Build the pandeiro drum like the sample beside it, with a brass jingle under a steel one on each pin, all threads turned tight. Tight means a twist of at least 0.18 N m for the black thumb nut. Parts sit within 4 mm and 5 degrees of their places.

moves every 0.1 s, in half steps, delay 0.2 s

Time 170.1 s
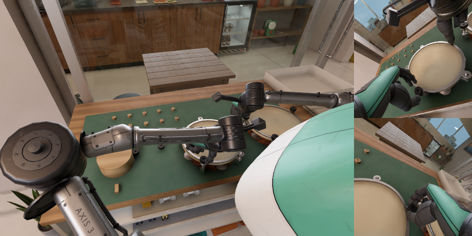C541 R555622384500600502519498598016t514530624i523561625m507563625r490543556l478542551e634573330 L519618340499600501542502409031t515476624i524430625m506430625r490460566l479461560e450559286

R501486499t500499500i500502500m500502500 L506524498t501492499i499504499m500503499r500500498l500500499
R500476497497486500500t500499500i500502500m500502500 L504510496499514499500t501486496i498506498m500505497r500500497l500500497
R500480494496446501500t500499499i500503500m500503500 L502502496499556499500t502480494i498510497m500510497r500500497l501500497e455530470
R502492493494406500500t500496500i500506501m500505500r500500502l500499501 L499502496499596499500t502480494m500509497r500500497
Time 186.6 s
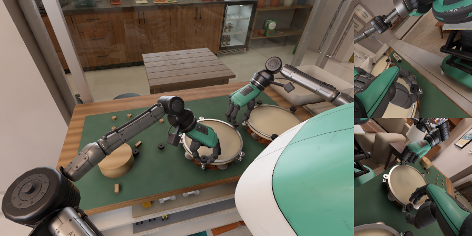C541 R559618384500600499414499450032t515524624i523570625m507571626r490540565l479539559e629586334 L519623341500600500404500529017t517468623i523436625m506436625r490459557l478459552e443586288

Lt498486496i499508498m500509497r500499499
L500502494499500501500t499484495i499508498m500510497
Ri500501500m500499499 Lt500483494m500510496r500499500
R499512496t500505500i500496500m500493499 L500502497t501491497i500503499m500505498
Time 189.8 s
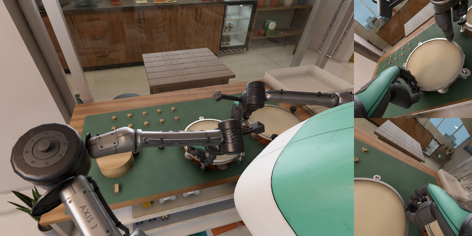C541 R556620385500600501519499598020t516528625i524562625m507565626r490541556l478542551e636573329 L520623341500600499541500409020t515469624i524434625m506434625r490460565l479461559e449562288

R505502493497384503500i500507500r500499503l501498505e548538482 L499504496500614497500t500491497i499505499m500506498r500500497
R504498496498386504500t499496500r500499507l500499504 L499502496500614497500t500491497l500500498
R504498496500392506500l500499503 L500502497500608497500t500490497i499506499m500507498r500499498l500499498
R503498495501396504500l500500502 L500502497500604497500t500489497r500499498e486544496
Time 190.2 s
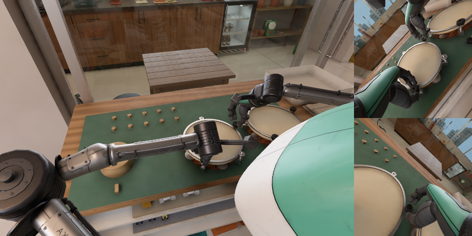C541 R557619384501600499454502589030t516524624i524569625m507570625r490541559l479540554e648578323 L519623340500600499475499403018t516468623i523435625m506435625r490460561l479461556e436571274

R504500496500398503500r500500502 L500502497500600497500t500488496i499506498m500508497l500499498
R504500496500398503500r500500502l500500502 L500502497500600497500t501486496i499507498r500499498e512550540
R503500495498394504500r500500502 L500504497499604496500
R504498496498388504500l500500502 L500504497497614497500t501484495i499508498m500509497l500499499
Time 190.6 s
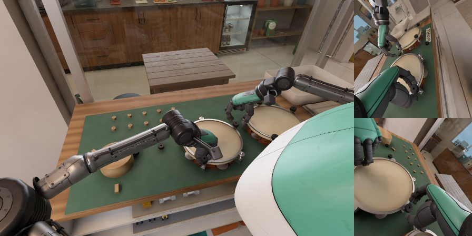C541 R558618384501600499407501536032t515523624i524570625m507570625r490540564l478540557e648584325 L519623341499600500418499443018t515468623i523435625m506435625r490459559l478460554e434579273

R504502496500382503500e376516562 L500504497499620499500t500483494r499499499
R503502495500378503500l501500501 L500504497499622499500
R500500492500402503500 L500502494499596499500t501481493i499509497m500510496r500499498l500500499
R499500490500448500500 L500502494499552499500e548510554
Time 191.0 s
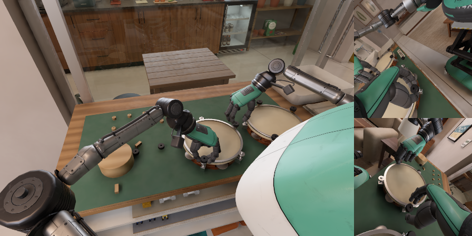C541 R559619384500600499408499461032t515523624i524570625m507570625r490540566l478540559e632586333 L519623341500600500401500517017t516467623i524435625m506435625r490458558l478459552e441585287

R502500493500484497500l500499501 L500502494500518500500
hold
hold
R499518496501502499500t500503500i500498501m500498501 Lt501486495i499506498m500508497
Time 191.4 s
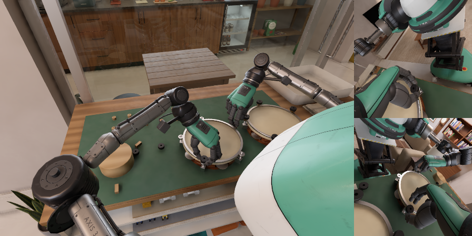C541 R558618384500600499427499432032t515523624i524570625m507570625r490540566l479539559e625586335 L519623341501600500413501549017t515467623i524436625m506435624r490457556l478459552e445586291

R497530497504502499500t500509500i500493501m500492501 L500498494t500495499i500502500m500503500
R497526497t500504500i500497500m500497500 L500486494t500501500i500499500m500499500
R499510496503508500500t500507499i499497499m499497499r500500499l501500499e468502509 L500474494500492503500t500501500i500499500m500499500
R500504494501546499500t501512496i499496498m499495497r500500497l501500497e509502498 L502474493500454503500t500501500i500498500m500499499
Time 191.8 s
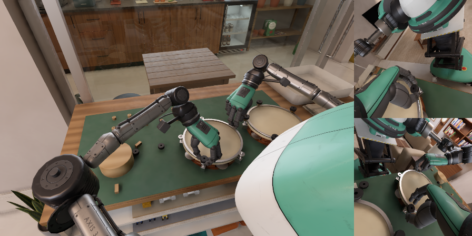C541 R558621384500600500426500432027t515526625i524568626m507568626r490540566l478539560e625587335 L519623341501600500413501549018t515468623i524436625m506435625r490457556l478459552e445585291

R500502494501590499500t502520493i498492497m499491496 L503486495501410504500t500502500i500497500m500498499
R500500494501614501500t502516495i499494498r500500497l501500497e571504472 L502496496501384504500t500506500i500496500m500497500r500501502l500500501e458484444
R500500494501620501500t502516494i499493498m500491496r500500497l501500497 L500500494501380501500t500506500r500502506l501503503
R499500496501616501500 L500498494503384500500t500505501m500498501l501502505
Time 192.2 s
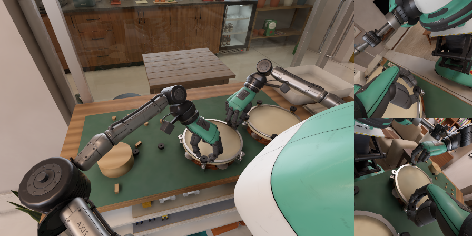C541 R558623384502600500410502457017t515533623i523564624m506566625r490540564l479539557e634587332 L519619341499600499402499521021t515469624i524433625m506433624r490457556l478459552e441583286

R499502496501610501500t502517494i499491498m500489496r500500497l500500498 L502500496503390500500t500503501i500499501r500501503l500501503
R499500496503606500500r500500497l500500498e510478491 L504500496503396500500r500500502l500500502e503470492
R499502499503604500500 L504500496500396500500r500500502l500500502
R499502499500608500500 L504500496501394501500
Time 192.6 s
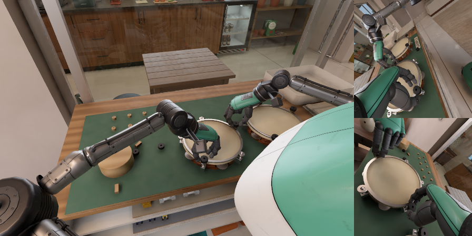C541 R557623384501600500410501543016t515533623i524563625m506566624r490540560l479539554e650583323 L519619341499600500422499437031t514476624i524430625m506430625r490460562l478461556e434576272

R499502499500612500500t501518494r500501498l500501499e450476531 L506502498501390501500r500500502e545456556
R500504500500616500500 L506502498501386501500r500500502l501500502
R500502500503618500500 L506500498501382501500
R500502500503602500500r499501499l500501499e404484545 L506500498501396501500e582468580
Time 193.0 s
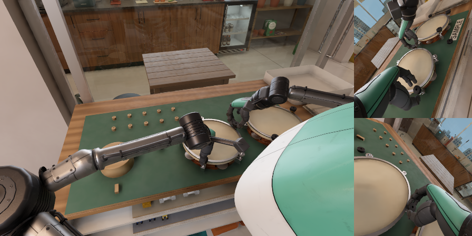C541 R557623384501600500454500589016t516533623i524563625m507565624r491540558l479539553e648579324 L520619340499600499475499403032t514476625i524430626m506430625r490460564l478461558e437569275

R500502500501562499500 L504500499500438503500r500500501
hold
Rm499491497r500502499l500501499 L502502496499496501500
hold
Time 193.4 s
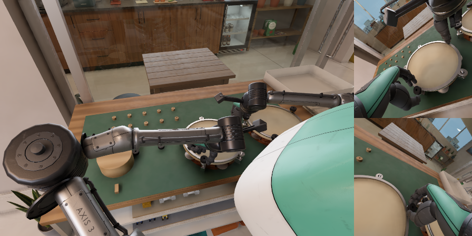C541 R556623384500600501519499598016t515532623i524562625m507565624r490541557l478541551e635574330 L520619341499600500541500409032t514476625i524430626m506430625r490460566l479461559e451561288

hold
Rt502516495i499494498m500492497 L504514499t501497500i500503500m500502500
R503498497t501507498i500498499m500497499 L506526498500500497500t501494500i500506500m500507500
R503486497t500499500i500501500m500501500 L504524496i500506500m500510500
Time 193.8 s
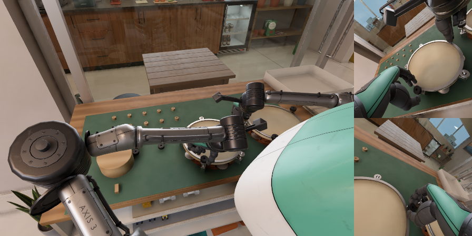C541 R556622384501600501520499598016t515532623i524562625m506565625r490543556l478542551e635573330 L520619341499600500542500409031t515476625i524430626m506430625r490460566l479461559e451561288

R503476497499492501500i500501500m500501500 L502510496500506497500t500495500i499507500m501505500
R503476497497454503500t500499500i500502500m500502500 L502504496500540500500t500495500i499506500m501499500e470520481
R503488495496410504500t500499500i500503500m500503500 L503504495500576500500t500497499i499503499m500503499
R506498495497386503500t500494500i500505500m500504500r500498503l500500503 L500502494500594500500t501489496i499506497m500508497r500500498l500500499
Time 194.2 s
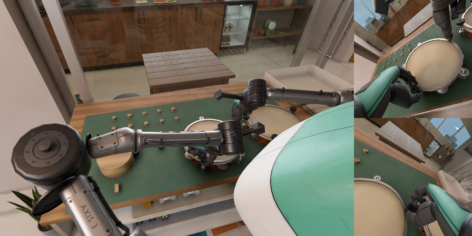C541 R556619384501600500509500600019t515530624i524563625m506566625r490543556l478542551e638573328 L520622341500600500533500406020t515471625i524437626m506435626r490460566l479461559e448563287

R506502495500382503500i500505500r500498507l500499503e544542483 L499504496499596499500t501481493i498510496m499513495r500500497l500500497
R504500496500386503500r500499505l501498506e517534495 L499502496500596497500t502479492i498512496m500514494
R506498498500388506500t500498501i500502501r500500503l500499503 L499502496500594497500t501479493m500512495r500500497
R506498498500388506500r500500502 L499502496500592497500r500500497l501499498
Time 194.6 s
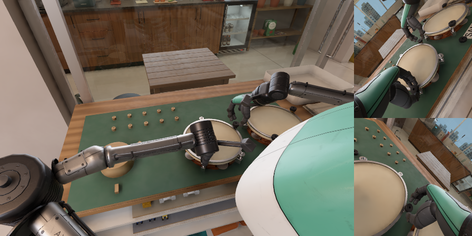C541 R557619384501600499444501583029t515525624i524568625m506570625r490541560l478541553e648578324 L520623341499600499477499403017t516469624i524437625m506437625r490460564l479461557e439569278

R506500498500388506500r500500502l500500502 L500502497500592497500t500480493l501499498
R503500497500386503500t500499500r500500502 L499502499500594497500r500500497l501499498e510530529
R500498497500384503500r500500502 L499502499500598497500l500500498
R502500496500380503500r500500502l501500502e376512562 L500502497500580497500r499500497l500500498
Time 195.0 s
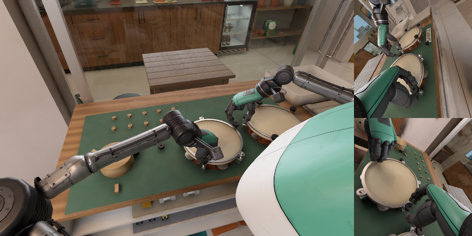C541 R559619384501600499401501511031t515524625i524570626m506570625r490541563l478540557e646585326 L520623341500600500418499442017t517469624i524437625m506437625r491460560l479460555e434577272

R502500496498378504500 L500502497500544497500
R500500494500404503500r500499501 Lt499480493r500499498l500499498
R499500490499448501500r500499501l500499501
hold
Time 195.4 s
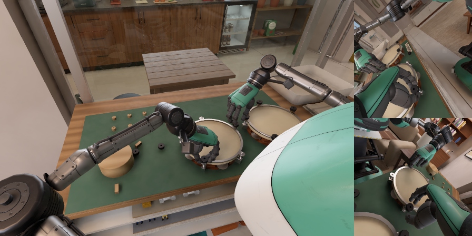C541 R558618384499600499418499442032t515523624i524570626m506570625r490541565l479540559e632586333 L519623341501600500403501475017t517469624i524437625m506437625r490460558l479460553e435580276

R503500495 Lt498480493r499499499l500499499
hold
R500504494501500499500t500503500i500496500m500498500 Lt498485495i499508497m500508497r500499499
R499518496503500497500t500509500i500494500m500492500 L500500497t499495499i500503499m500503499r501500500
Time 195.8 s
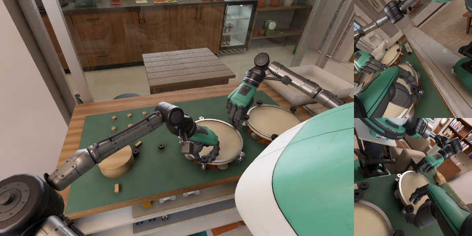C541 R559618384499600499426498432032t515523624i524570626m506570625r490540566l478539560e625586335 L520623341501600500403501475017t517469624i524437625m506437625r490458557l478459551e435580276

R498530494t500511500i500494500m500490500 L500498497t500501500i500499500m500499500r501501501l500501501
R498524494503500497500t500505500i500494500m500495500 L500484497t500501500m500499500
R502514496501508499500t500504500i500495500m500502500 L500474497501508501500t500502500i499498500m500499500
R503512497501542499500t500508498i499496499m500496499r500500499l500500499e506506498 L500476497500542503500t500502500i499498500m500499500
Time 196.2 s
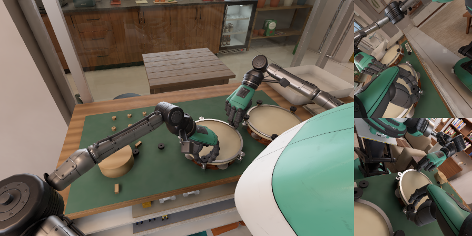C541 R558621384500600500427500432018t515530625i524563626m506565625r490540566l478539560e625587335 L519622341501600500403501474020t517470624i524435626m506435626r491459557l478459552e435580276

R503508497503580500500t500510497m500494498r500500498l501500498e545506487 L500488497500580503500t500505500i500495500m500496500r500500501l501500501
R501504499503602500500t501512496i499495498m500491497r500500497l501500497e562504477 L501496499500604500500t499505500i500495500m500495500r499500503
R501506499501606501500r500500497 L501500499499604499500t498504500r499501503l501501505
R500504500501608501500t502512496i499494498m499490496r500500497l500500497 L499500499499570499500r499499505e558510566
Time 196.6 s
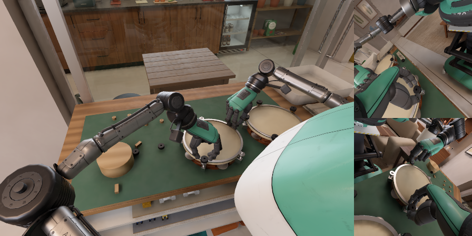C541 R558622384501600501408502461017t514532624i524562625m506566626r490540565l479539559e633587333 L519619341499600500401499510026t517473624i524432626m506432626r491459558l478459552e438580281

R500504500501602501500t502513496i499494498m499489497 Lr500500505l500501503
R501504499501566501500t502515496r500501498l500501498 Lt499501500r500500504l500500502
R501504499501528501500 Lr500501503l500500502
Rt503517495i498493498m500488496r500501498l500501498
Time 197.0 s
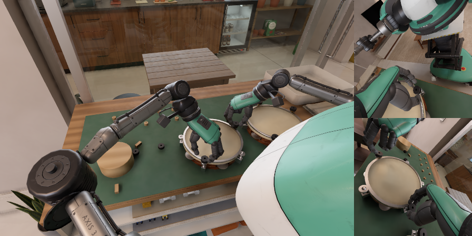C541 R557622384501600501404501530016t514532624i524561625m506565625r490540561l479539555e648584325 L519618341500600500413500549032t516476624i524430625m506430625r490459564l479460557e445581291

R503504500t503518494m499488495r500501498
Rt503520493i498493498m499487495l500501498 Ll500501501
Rt504521493i499492498r499501498
hold
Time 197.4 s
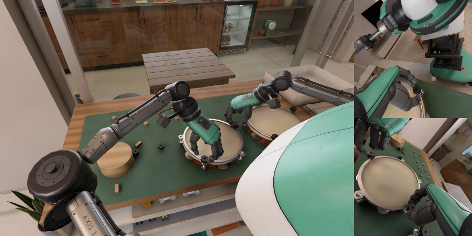C541 R557622384500600501406500534015t514532624i523561625m506565625r490541559l478540553e649584324 L519618341500600500412500548032t515477624i524430625m506430625r490460566l479461559e446581291

Rt504523492i499491497m500486494r500501498l500501499
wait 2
Rt501512497i499496499m499493498 L500500497t500502500i500498500m500498500
R504502499t499500500i500500501m499500500r500500501 L500496497
Rt500499500i500501500m499501500 L500482497
R504500499t500499500i500502500m500501500 L497466500
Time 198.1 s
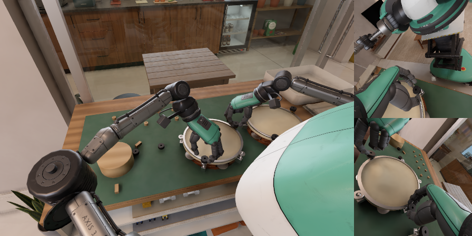C541 R557622384500600501406500534015t515532624i524560625m507565625r490542557l478542552e649584324 L519618341500600500412500548033t515477624i524429625m506429625r490460566l478461559e445581291

R503484500t500498500m500502500 L473464508500502500500
R504464496500498500500t500497500i500502500m500502500 L445472517500506500500
R515460481500486500500t500491500i500509499m500508499r500499503l500499501 L418484525500508500500
R531470459500476500500i499510499m500506499r500499505l501497503 L405492531500510500500e513504515
